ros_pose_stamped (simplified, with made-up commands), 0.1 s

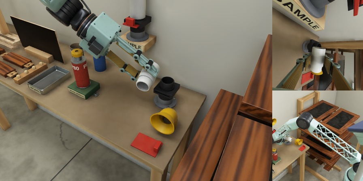R 960 30 967, 22 -77 -60, 0 -62 79, 55. Camera 432 -264 1409, 64 41 -65, 54 -84 0
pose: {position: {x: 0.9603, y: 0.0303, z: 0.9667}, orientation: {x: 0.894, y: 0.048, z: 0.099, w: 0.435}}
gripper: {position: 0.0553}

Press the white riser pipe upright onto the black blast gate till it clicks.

pose: {position: {x: 0.9651, y: 0.0192, z: 0.9757}, orientation: {x: 0.857, y: 0.158, z: 0.071, w: 0.485}}
gripper: {position: 0.0457}
